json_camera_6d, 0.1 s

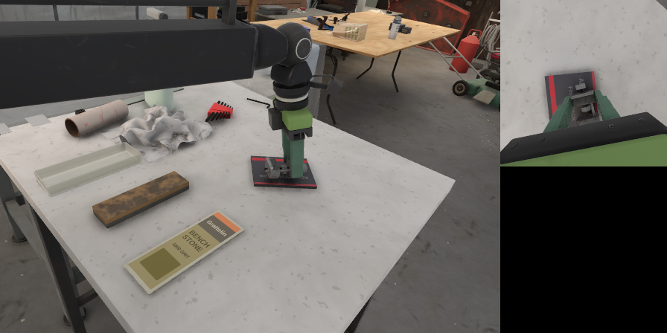R 94 -5 731, 9 81 58, 19 55 -81, 47. Camera 433, 10 -83 -55
{"arm": {"position": [0.094, -0.005, 0.731], "rotation": [0.977, -0.183, 0.109, 0.195, 0.555, -0.809], "gripper": 0.047}}

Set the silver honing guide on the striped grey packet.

{"arm": {"position": [0.093, -0.022, 0.754], "rotation": [0.935, -0.269, 0.230, 0.345, 0.544, -0.765], "gripper": 0.034}}
